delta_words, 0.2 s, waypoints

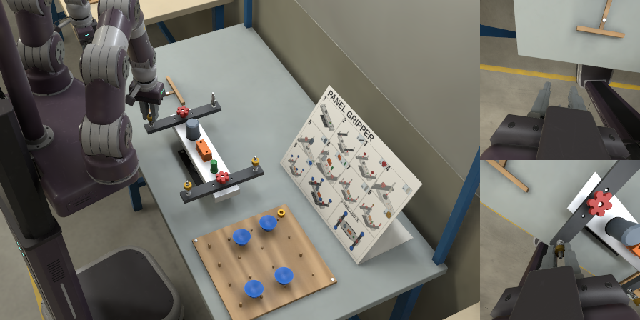R -271 1323 1369, 0 100 -1, 96 0 -27, 19. L -492 1281 1614, 0 100 0, 39 0 -92, 37. Base. Camera 1448, 0 74 67, 100 0 0

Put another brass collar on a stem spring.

R down 2 tipaway 0 close 19 L right 0
